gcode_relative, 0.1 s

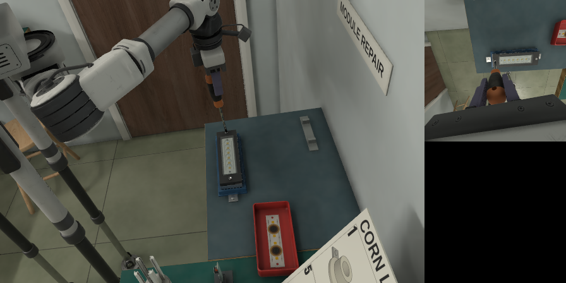R 613 -166 209, 0 0 -100, -25 -97 0, 31. Camera 358 -880 759, 20 69 -70, 89 -43 -16

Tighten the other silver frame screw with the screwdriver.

G91 G1 X-0.6 Y-2.2 Z11.0 A0.0 B0.0 C3.8 S21.8
